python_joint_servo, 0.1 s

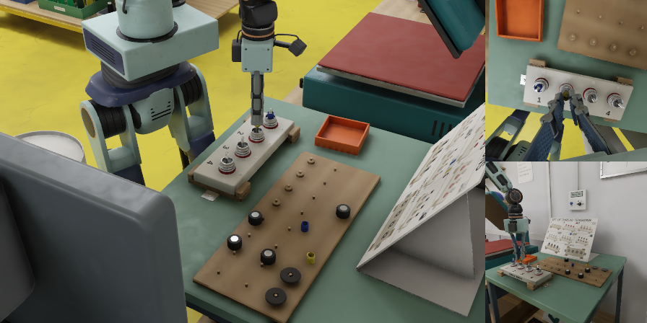R joints -18 20 -15 125 8 36 -51, 409 32 102, 0 0 -100, 74 -67 0, 13. Torso joints 443. Base. Camera 1208 -640 771, -62 49 -61, 63 78 -1
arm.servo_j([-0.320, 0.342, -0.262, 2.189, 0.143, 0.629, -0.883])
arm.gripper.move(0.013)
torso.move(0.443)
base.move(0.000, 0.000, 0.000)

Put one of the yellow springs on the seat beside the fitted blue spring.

arm.servo_j([-0.307, 0.375, -0.249, 2.199, 0.159, 0.585, -0.897])
arm.gripper.move(0.008)
